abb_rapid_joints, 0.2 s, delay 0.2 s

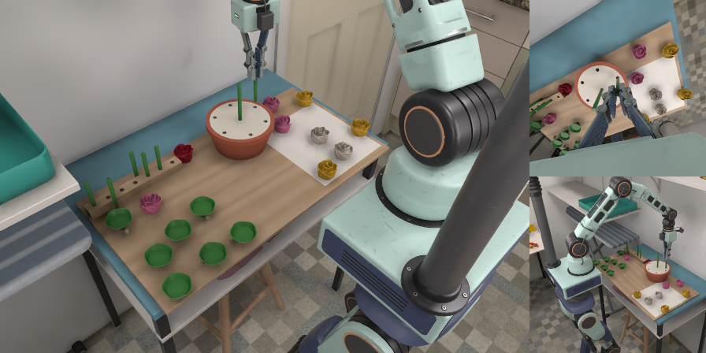R joints 13 39 3 92 -3 50 1, 557 -109 981, -1 -1 -100, -17 -99 1, 8. Torso joints 428. Base. Camera -146 531 1586, 50 -49 -72, -67 -74 3
MoveAbsJ [13.4,38.7,3.0,91.9,-3.5,49.7,0.8], vmax, fine, tool0;
g_MoveTo 8.1;
Set_torso [428.0];
Set_base [0.0,0.0,0.0];

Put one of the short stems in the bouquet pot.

MoveAbsJ [13.4,40.9,2.8,92.6,-3.6,46.7,0.9], vmax, fine, tool0;
g_MoveTo 0.4;
